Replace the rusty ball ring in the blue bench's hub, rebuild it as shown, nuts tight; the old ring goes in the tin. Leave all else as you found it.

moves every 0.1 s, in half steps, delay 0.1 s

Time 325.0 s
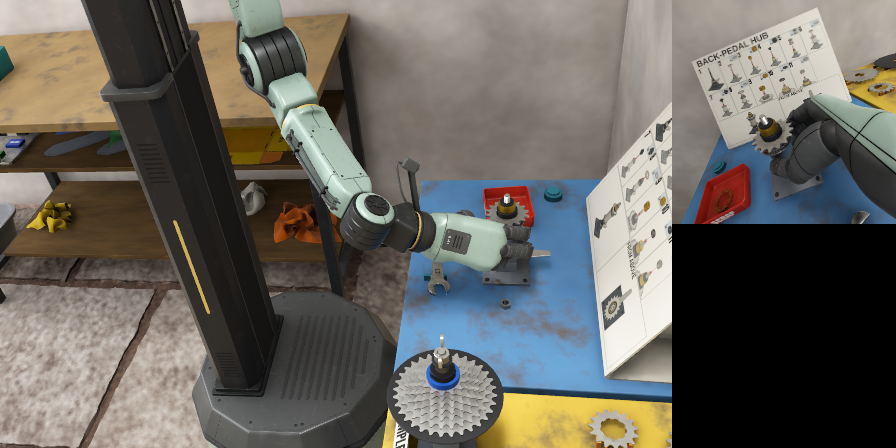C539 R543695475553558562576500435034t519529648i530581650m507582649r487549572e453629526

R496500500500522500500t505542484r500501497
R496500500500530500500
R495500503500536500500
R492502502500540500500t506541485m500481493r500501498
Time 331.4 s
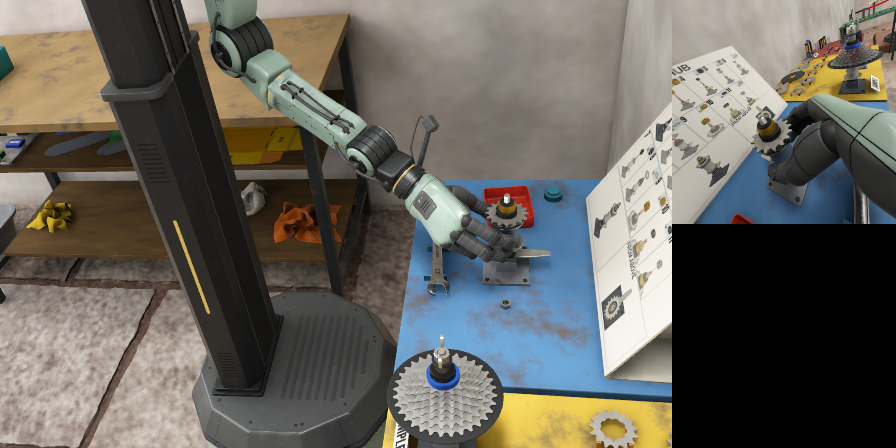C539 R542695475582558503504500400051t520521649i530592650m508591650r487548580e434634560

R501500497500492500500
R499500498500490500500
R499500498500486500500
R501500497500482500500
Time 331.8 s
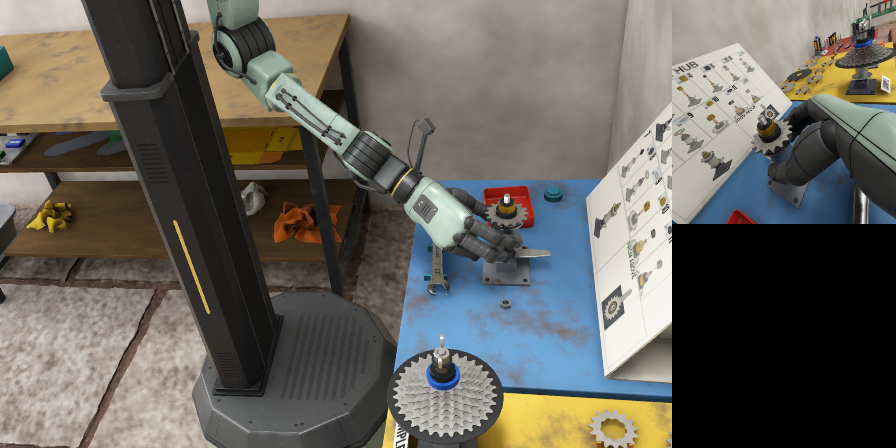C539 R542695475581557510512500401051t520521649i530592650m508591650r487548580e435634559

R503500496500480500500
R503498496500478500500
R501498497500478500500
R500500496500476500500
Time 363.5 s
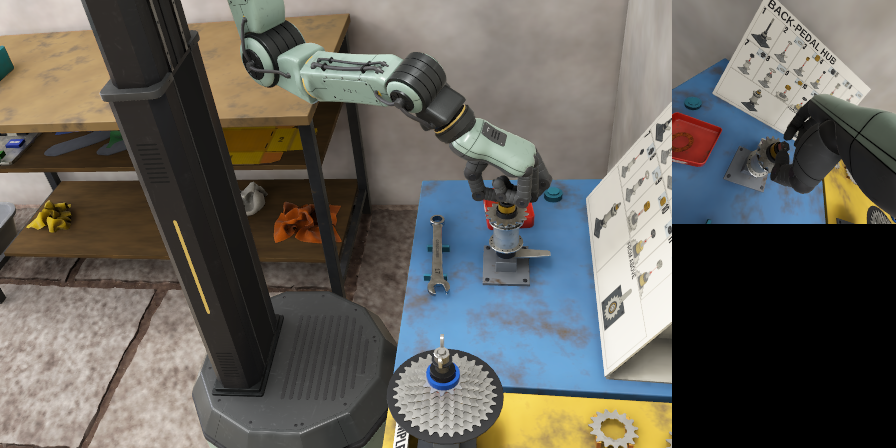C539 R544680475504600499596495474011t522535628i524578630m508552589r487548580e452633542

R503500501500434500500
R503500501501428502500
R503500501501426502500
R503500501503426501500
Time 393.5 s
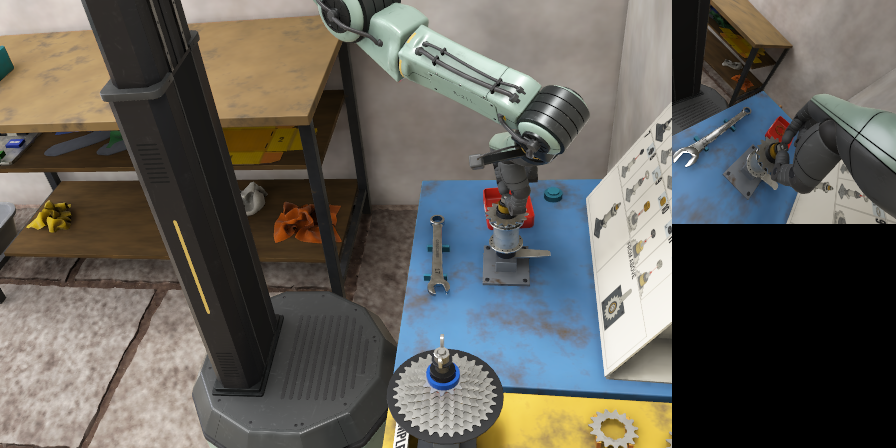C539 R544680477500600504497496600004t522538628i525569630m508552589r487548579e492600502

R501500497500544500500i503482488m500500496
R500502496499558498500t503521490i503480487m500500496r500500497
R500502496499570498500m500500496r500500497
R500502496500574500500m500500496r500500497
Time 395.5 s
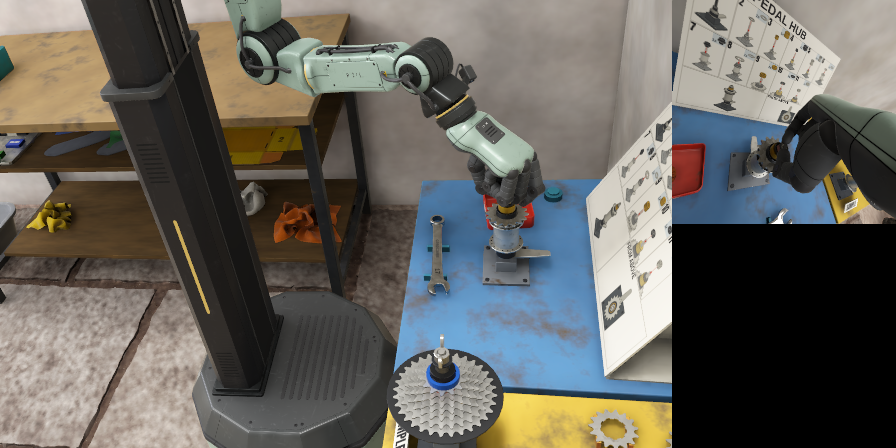C539 R543679475504600497572495430003t522539628i524569631m508554576r486552567e449633547

R498502501500556500500t503513494i503486492m499500500
R498502501501558502500t503515493i503485491m500500501r500500501
R498502501501562502500t503516492i503484490
R499504503500564500500t503519490i503481487
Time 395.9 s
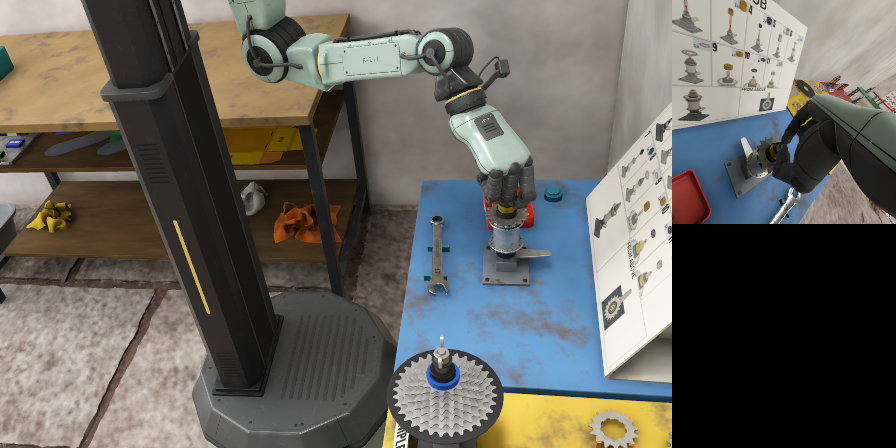C539 R543679475502600496536495407004t522539629i525569631m508555575r486552566e453633547

R501504502500568500500t504521489i502479486
R503504501503574501500i499479486
R501502502503576501500
R499502503501576502500i504480486
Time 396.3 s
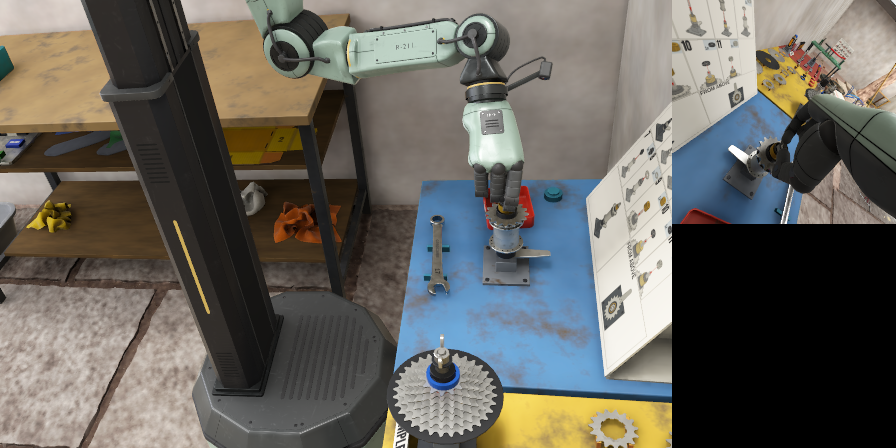C539 R542679475500600495478496403004t522539628i525569631m508555575r486552567e469629543

R501502502501576502500
R501502502503574501500
R503502501503566501500
R503502501503556501500
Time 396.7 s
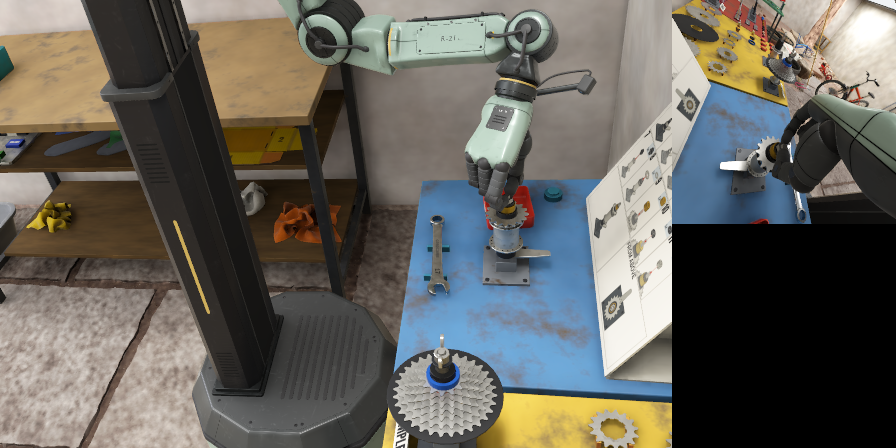C539 R542679476497600496429495429004t522539628i525569631m508555575r486552567e485621536

R502502499502542499500
R502502499502526499500
R500502500503514501500
hold
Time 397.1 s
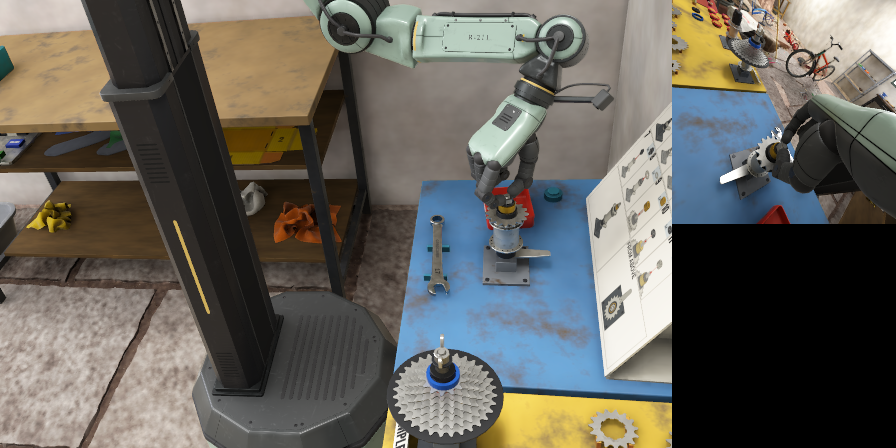C539 R542679476496600497414495450004t522539628i525569631m508555575r486552567e491617533

hold
R499502498502498499500t502513494i501487492
R499502498499496498500t500502499i500498499
R500502500500490500500t501500500i501500500
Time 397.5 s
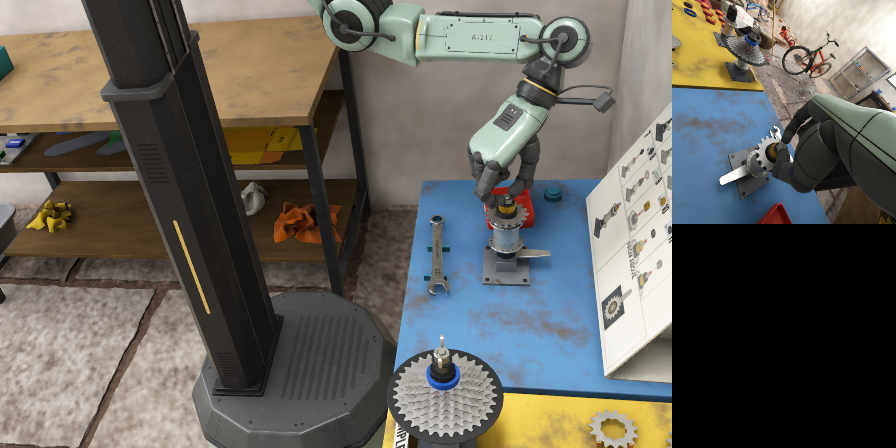C539 R542679476496600498413495451004t522539628i525569631m508555575r486552567e491616532

R500502500500482500500t501499500i501501500
R499502498500470500500t500499500i500501500
R499502498500458500500t500498500i500502500
R499502498500442500500t500495501i500505500
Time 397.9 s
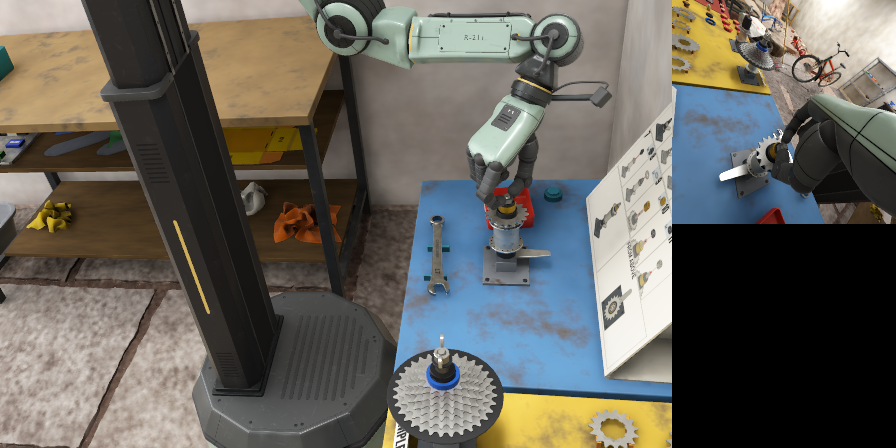C539 R542679476497600497420495440006t523538628i525570631m508555575r486552567e487619535

R499502498500430500500t500493502i499509499m500499506r500498505
R498500496500424500500t500495500i499507499m500497509r501496508
R499500498500422500500t500500499i499503499m500499510r501497508
R499500498499422498500t500503499m500499508r500499506
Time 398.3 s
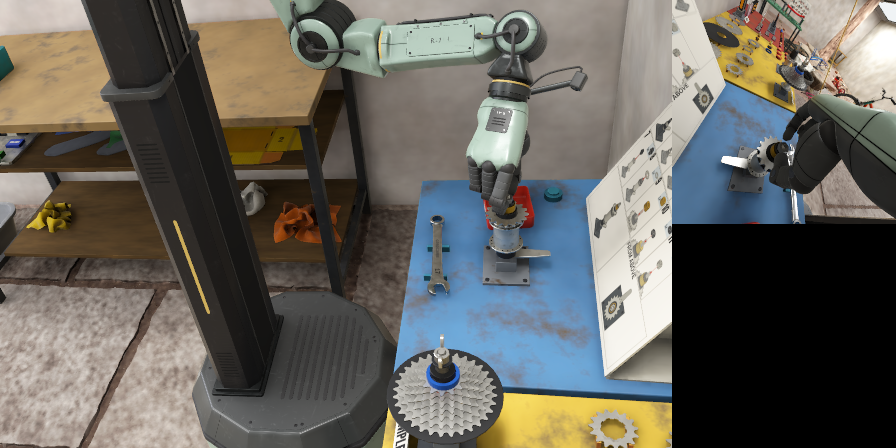C539 R542680475498600496459496409015t522531630i524578631m508553580r486550572e473627541

R501500497499424498500t500504500i499499500m500500505r500500505
R501500497499428498500m500500503
R501500497499430498500
R502500499501434497500m500500501
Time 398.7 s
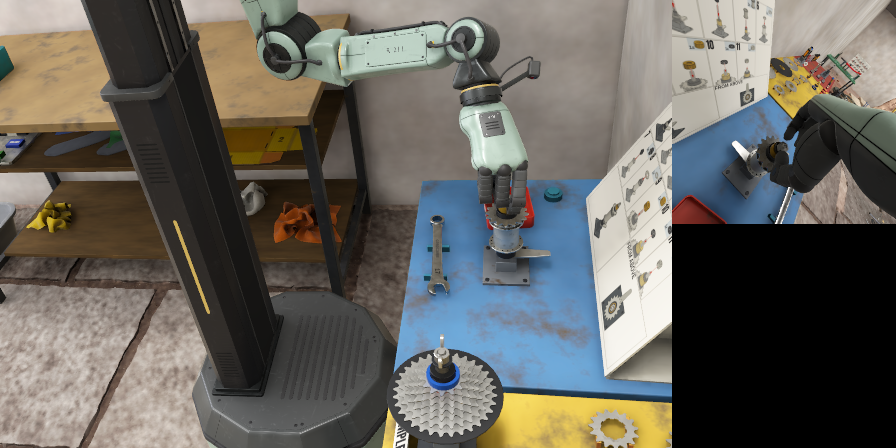C539 R542680475500600496515496401011t522535629i523578630m508552588r486549579e458632546

R504498498501440497500
R503498496499444498500
R501500497499444498500
R502500499501444497500
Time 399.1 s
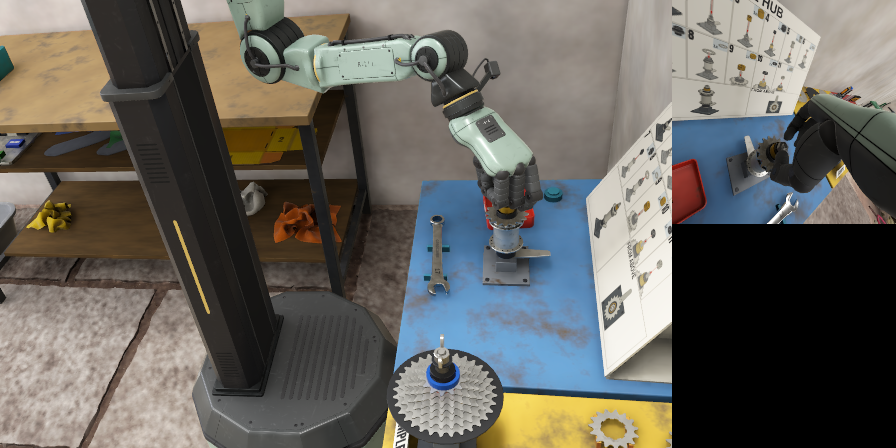C539 R543680474502600496558496419011t522535629i523578630m508552589r487549579e451633547

R502500499501446497500
R502500499499446498500
R502498499500446500500
R502498499502444499500
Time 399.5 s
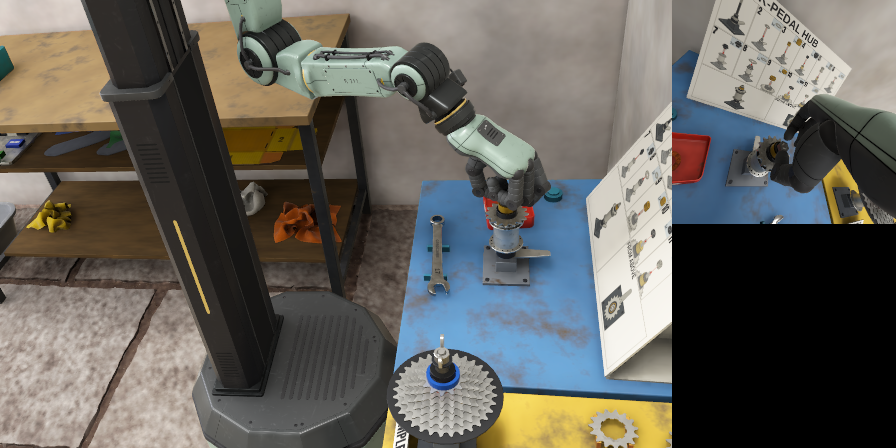C539 R543680474504600497586495450010t522536629i523578630m508552589r487549579e450633545

R504500500502440499500
R503502501500438500500
R502500499500434500500
R502500499501428502500
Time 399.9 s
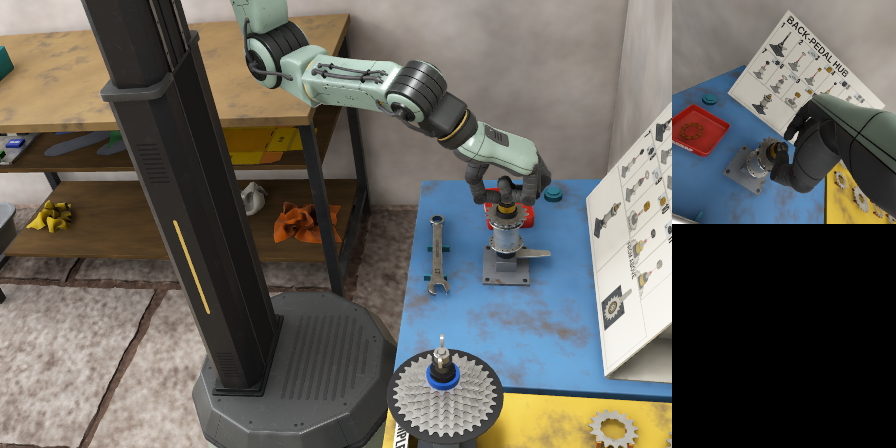C539 R544680475505600499600495493010t522536629i523578630m508552589r487549579e455631537

R503498501501426502500
R503500501503426501500
R502500504501424502500
R502498504501422502500
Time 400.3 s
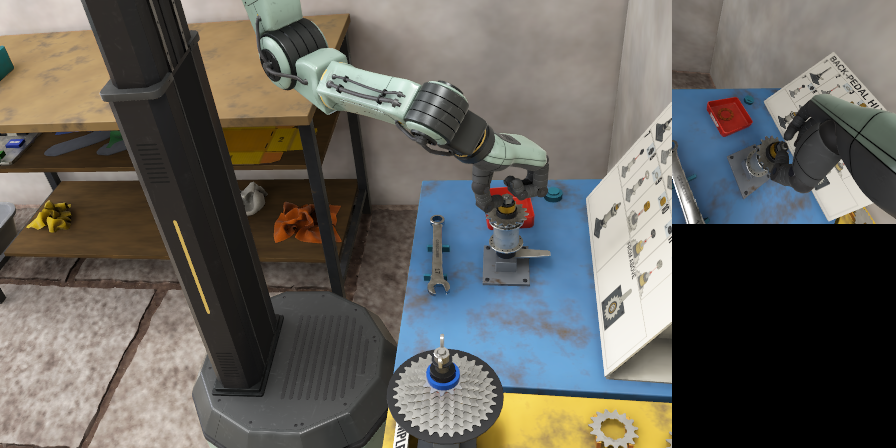C539 R544680475504600502588495546010t522536629i523578630m508552589r487549579e464625523

R502498504501422502500
R502500504501424502500
R499500503501426502500
R499498503499426503500
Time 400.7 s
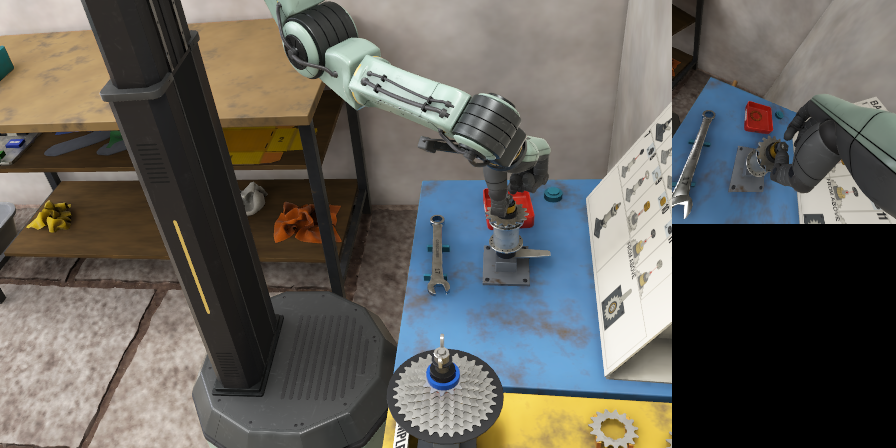C539 R545680476503600504548495588010t522536629i523578630m508552589r487549579e478614509

R499498503499434503500
R500498504501446502500
R499498503501460502500
R501498502498474501500
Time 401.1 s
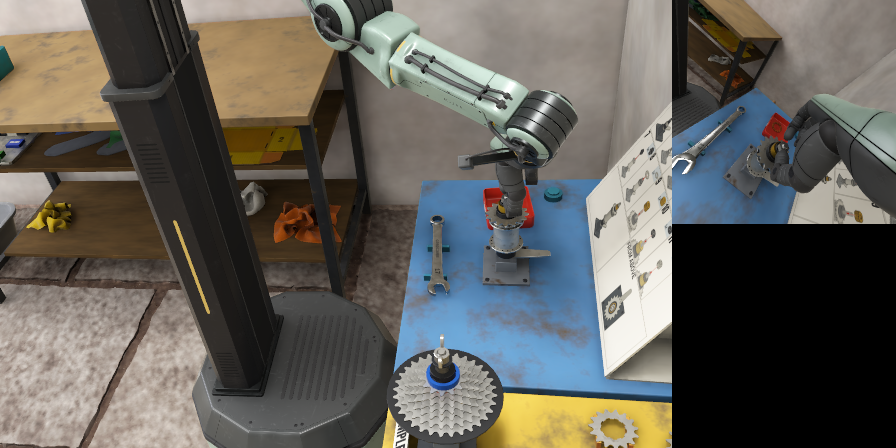C539 R544680476500600505496495600010t522536629i523578630m508552589r487549579e493598501

R500498500498488501500
R498500501
R500500500500500500500
hold
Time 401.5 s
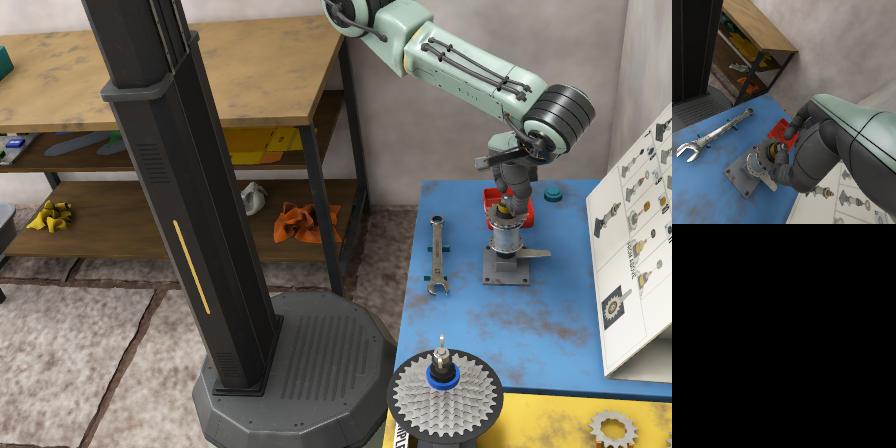C539 R544680476500600504488496599010t522536629i523578630m508552589r487549579e495596501

Ri500499500
Rt500504500i501496500
Ri501495500
R500500500500502500500i501495500
Rt500498500i500495500
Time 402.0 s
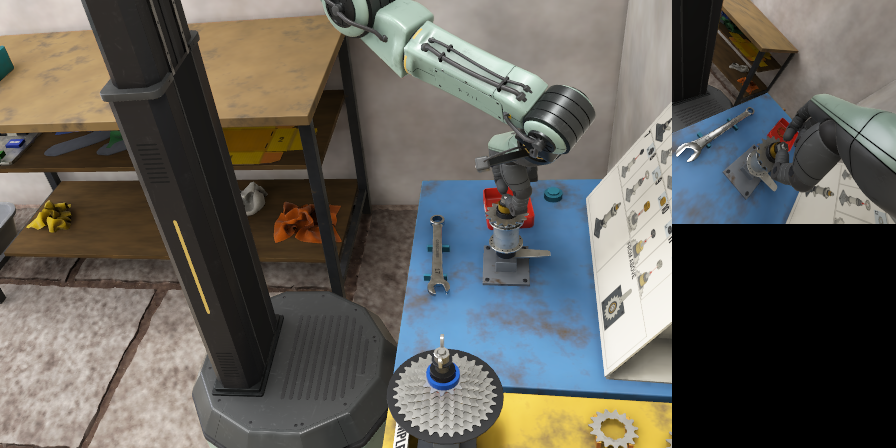C539 R544680476500600504488496599007t522538629i524575631m508552589r487549579e495596501

R500500500500504500500i500495500
R500500500500506500500i500495500
R500500500500510500500t500506497i501494497m500500499r500500499
R500500500500518500500t502516493i503487492m500500497r500500497
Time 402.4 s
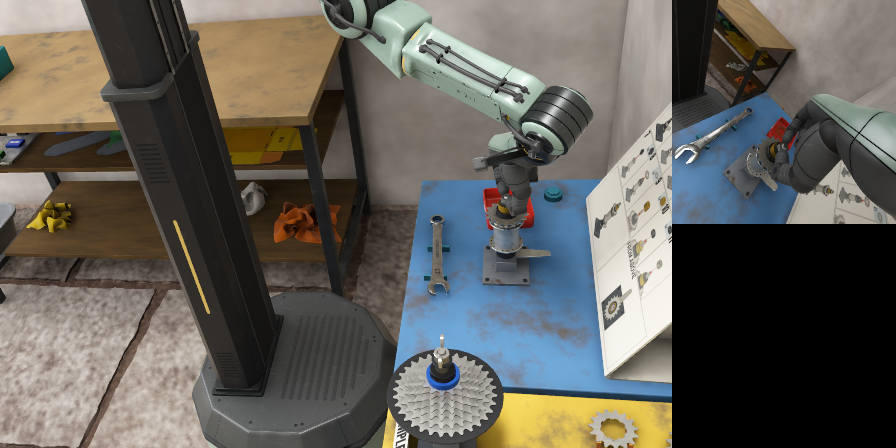C539 R544680476500600505491495599006t522536629i524570631m508552589r487549579e494597501

R501500497500532500500t503523488i505480486m500500496r500500496
R500500496500544500500t503522488m500500496
R500500496500558500500t503524487i504478485m500500496r500500497
R500502496499570498500m500500496r500500497
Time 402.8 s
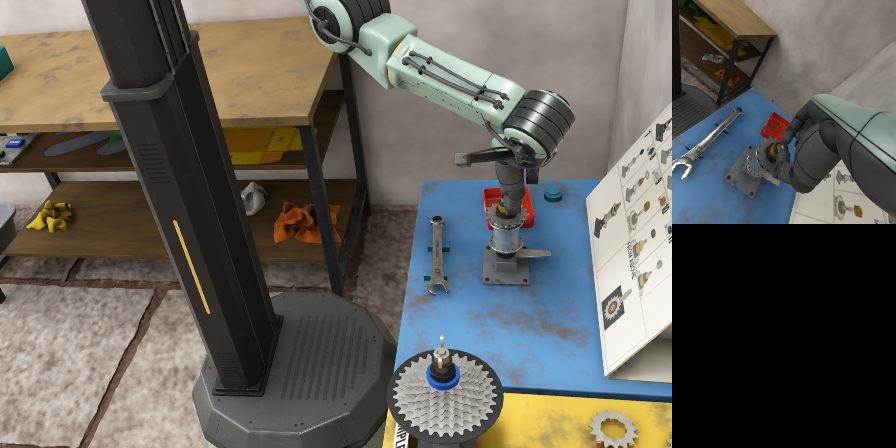C539 R545680476500600504519496598003t522539628i524569631m508552585r487549575e485607505

R500502496499576498500t504524487i505477485m500500496r500500497
R500502496500576500500m500500496r500501497
R498502496500576500500
R498502496500576500500m500500497r500501497
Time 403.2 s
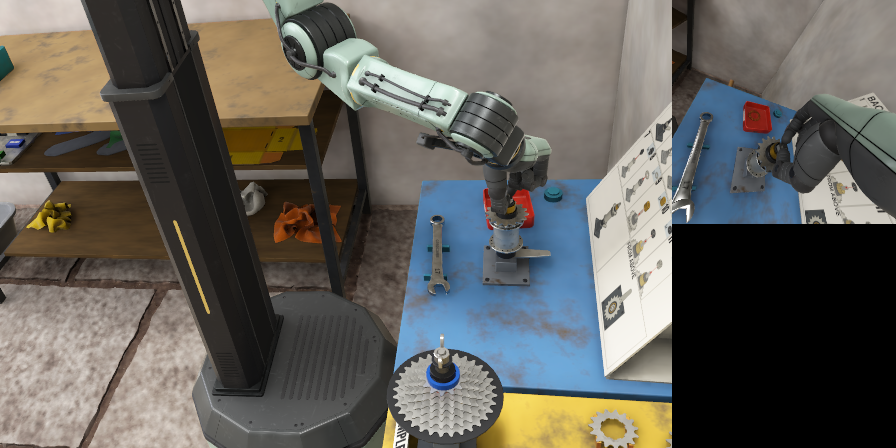C539 R545680476502600503563496578002t522539629i525569631m508552580r487549572e474618513

R498502496500576500500
R498502496499578498500i505477484m500501498r500501497
R496502497499576498500
R496502497500574500500
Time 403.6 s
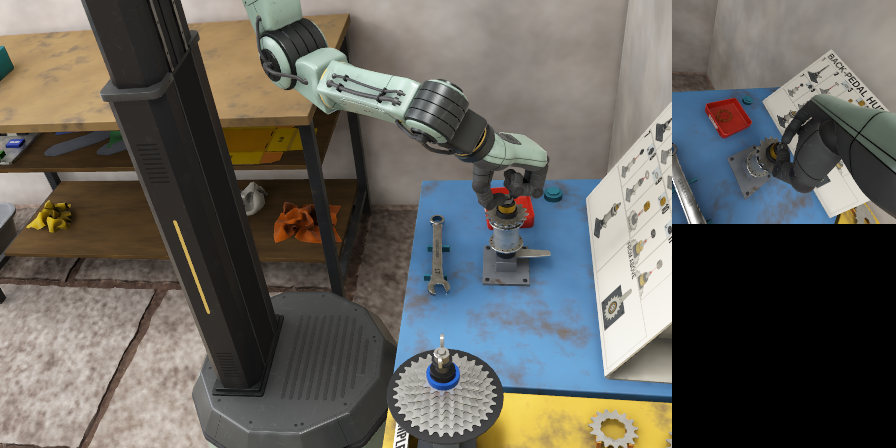C539 R544680475504600501597496523003t521540629i524569631m508553577r486550568e459629531

R496502497500570500500
R496502497498564501500m500501499r500501499
R497502499498560501500t504521488i505479486
R497502499499556498500t504520489i504480487
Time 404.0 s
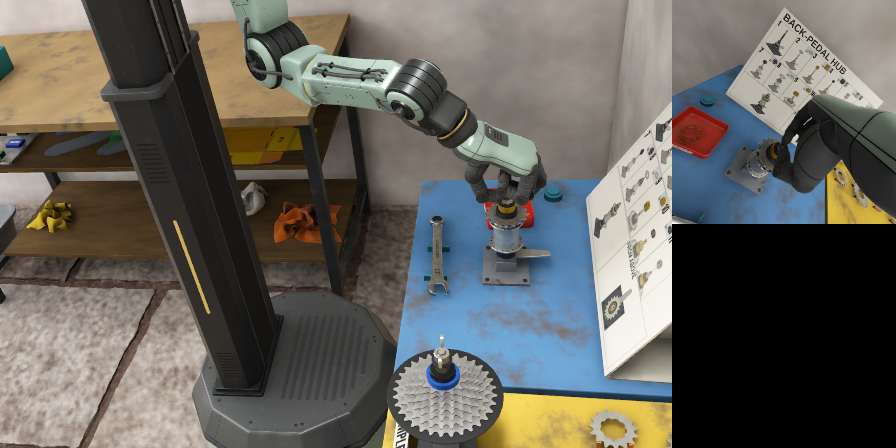C539 R544680475504600499596496472003t521539629i524569631m508554576r486551567e452633542

R497502499500554500500t504521488i504479486
R497502499500554500500t504520489i504480487
R498502501500556500500t504523487i504478485
R498502501500556500500i504477484
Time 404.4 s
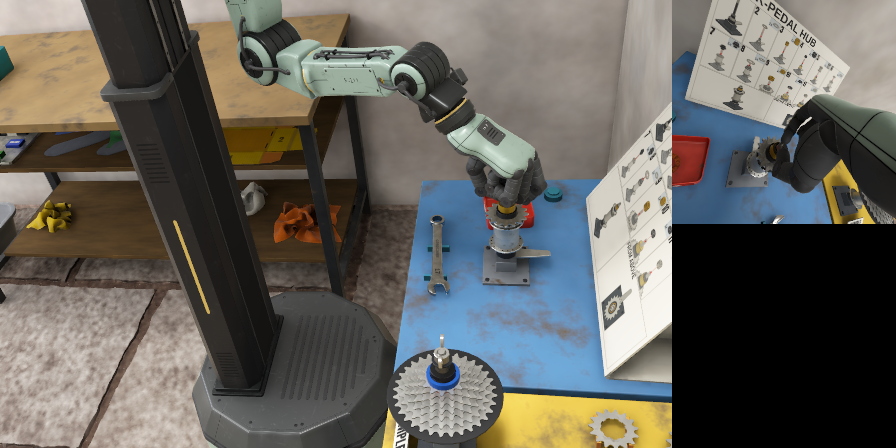C539 R543680474504600498580495440003t522539629i526569631m508554576r486552567e450633546

R498502501500554500500
R498502501501556502500t504524486
R498502501501556502500
R496502502500560500500
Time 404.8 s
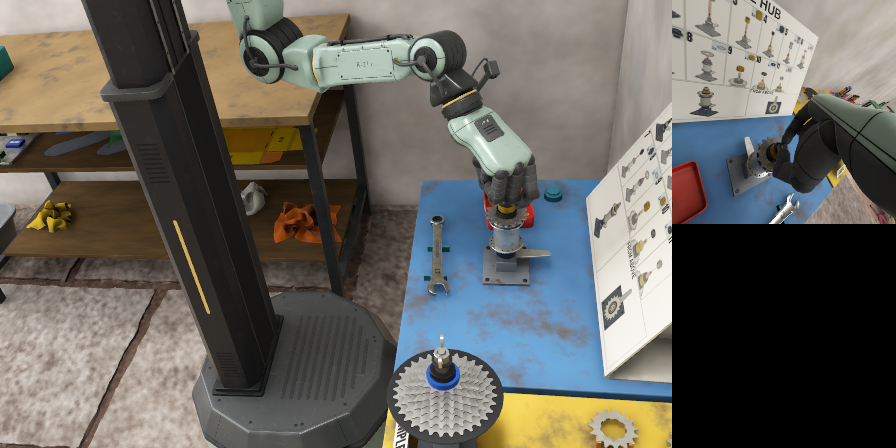C539 R543680475502600496548496412003t521539629i524569631m508554576r486552567e451633548

R496502502500564500500t505521488i505479486
R498502501501568502500t504519490i504481488
R499502503501572502500t504517491i504483489
R499502503500568500500t504519490i504481488
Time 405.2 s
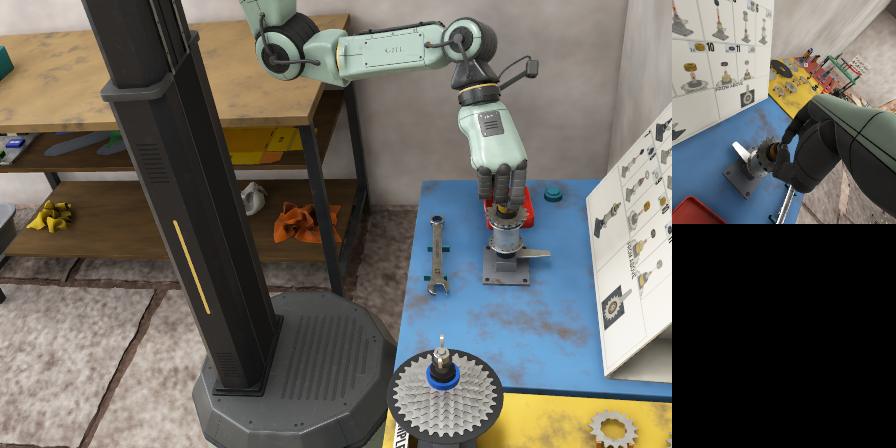C539 R542680475500600495495495400003t522539629i524569631m508554576r486552567e464630544

R499502503500560500500t504522488i505479486
R499502503503546501500t505524487i505477484
R500502500503530501500
R500502500500516500500
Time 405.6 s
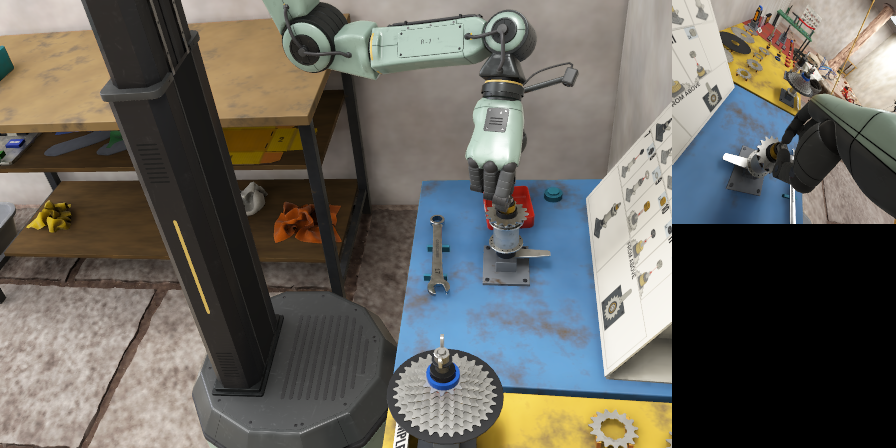C539 R542680475498600496459495409003t521539629i524569631m508554576r486552567e473627541

hold
hold
R500502500502506499500
R500502500502512499500
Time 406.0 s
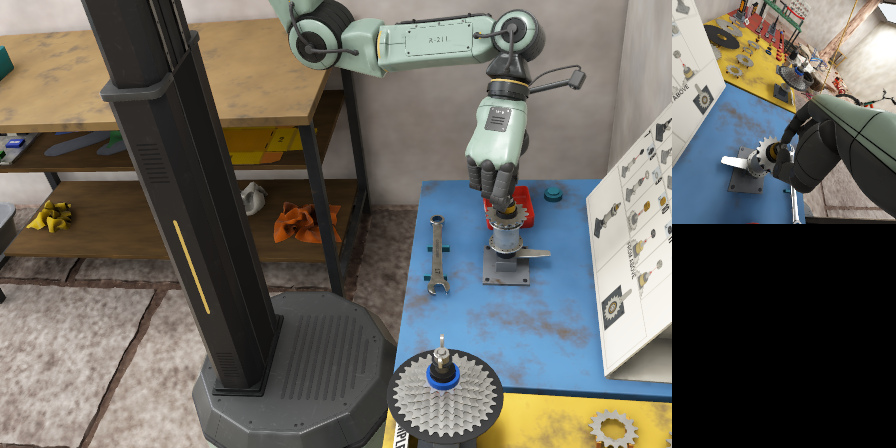C539 R542680476498600495453495412004t521539629i525569632m508554576r486552567e475626541

R500502500500520500500
R500502500500524500500
R500502500500526500500
R500502500500528500500
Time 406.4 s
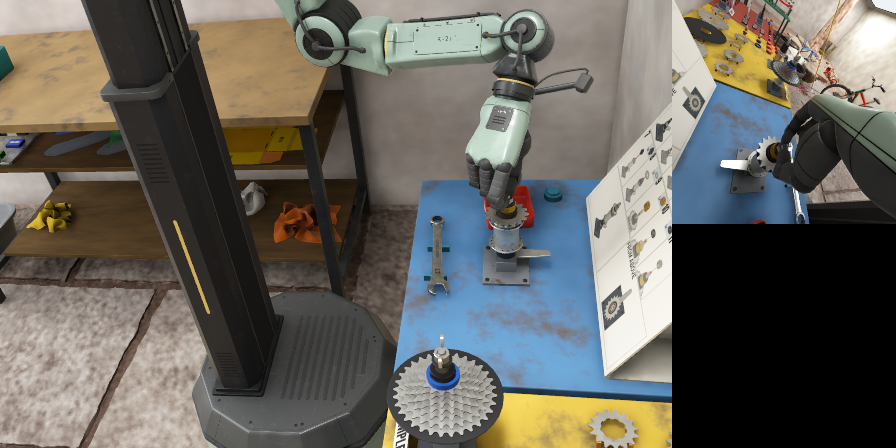C539 R542680476498600496442495419004t521539629i525569632m508554576r486552567e479624539

R500502500501528502500
R500502500503528501500
R500502500502528499500
R501504502500526500500
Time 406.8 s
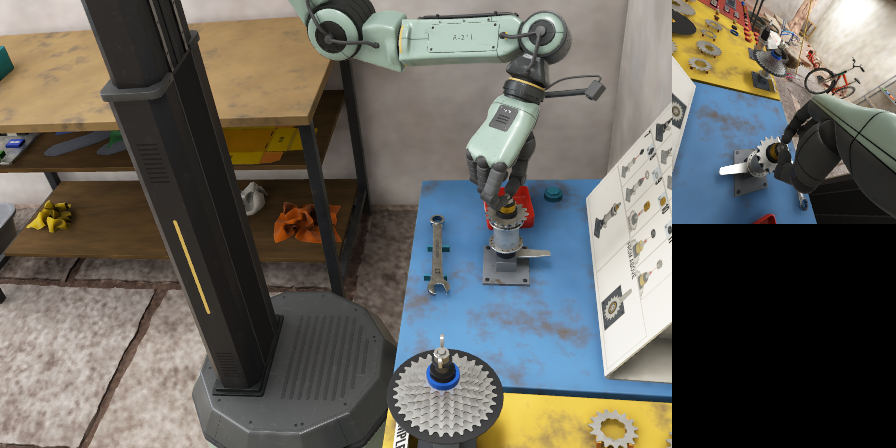C539 R542679476497600497427496432004t519539629i525569632m508554576r486552567e485621536

R501504502500524500500t509525486
R500502500500520500500
R500502500501512502500
hold
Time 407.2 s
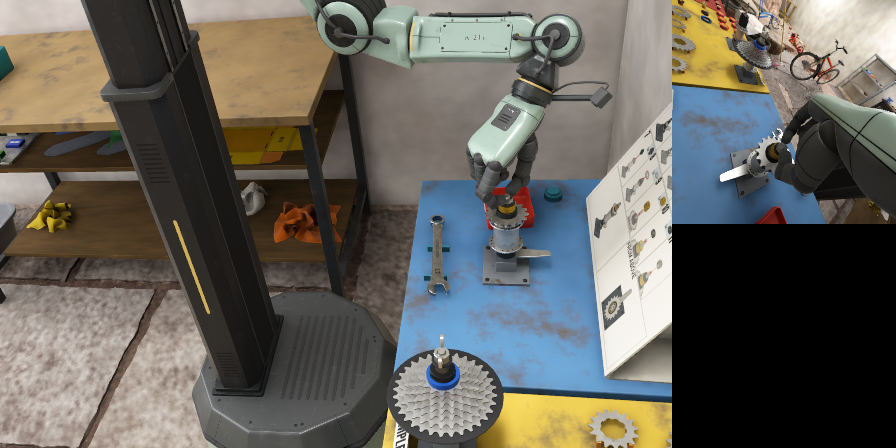C539 R542679476496600497415496447004t518539629i525569632m508554576r486552567e490617533

hold
Rt508519490i503482489
Rt503507497i501493497
Rt500499500i500501500
hold
Rt500499500i500502500
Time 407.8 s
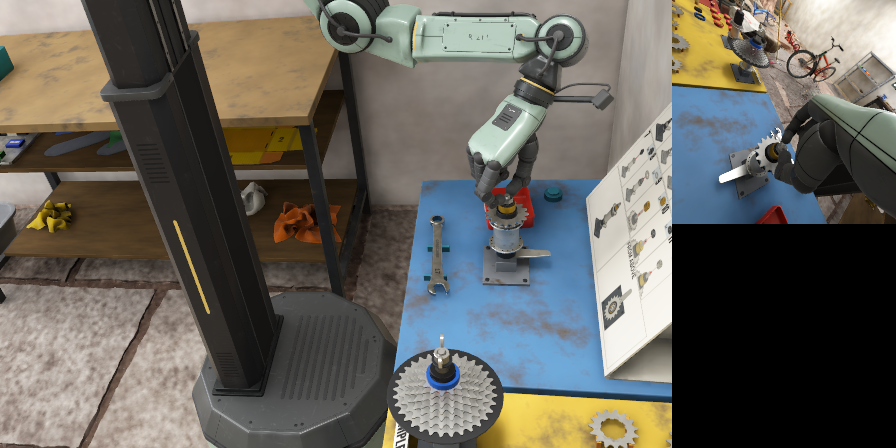C539 R542679476496600498415495448004t518538629i525569631m508554576r486552567e490617533

Rt500498500
Rt500496500i499504500
Rt502493500i499509499m500499504r500499504
Rt503495500i499507499m500498508r500497507
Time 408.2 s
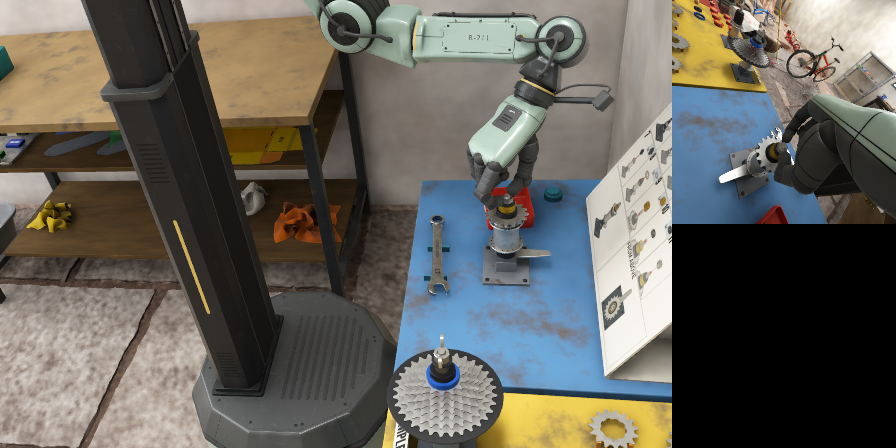C539 R542680476496600498415495448011t518534629i524574631m508554576r486551568e490617533

Rt503499500i499504500m500498509r500497509
Rt502503500i499500500m500499508r500498508
R500492500499494498500m500500506
R500484500499484498500r500500503
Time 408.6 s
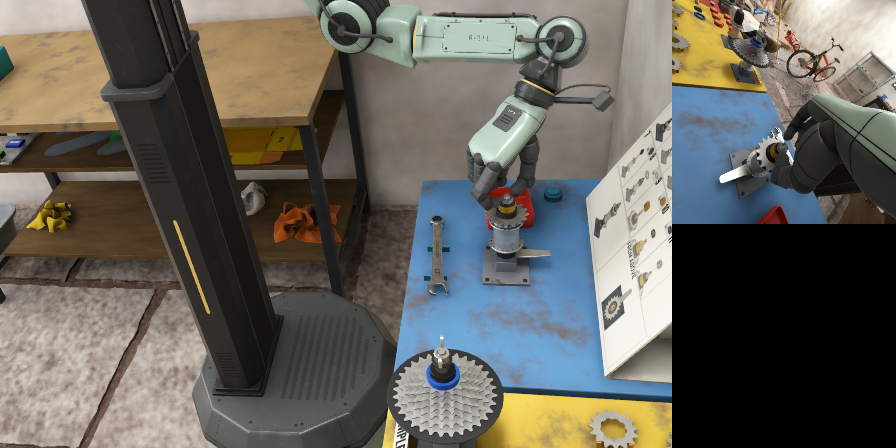C539 R542679476496600497416496446012t521534629i523578631m508552587r487548578e490617533

R500474500500476500500t501501500i500499500r500500502
R500466500500470500500
R498464501500468500500
R498466501500470500500m499500501
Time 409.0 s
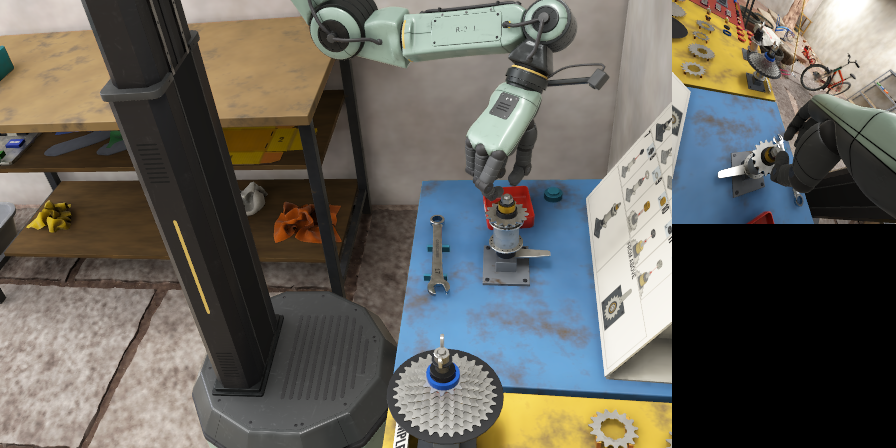C539 R542672476497600497429496429011t522535629i523577631m508552589r487548580e484622537

R500474500500476500500
R500484500500484500500
R500492500
R500498500498498501500
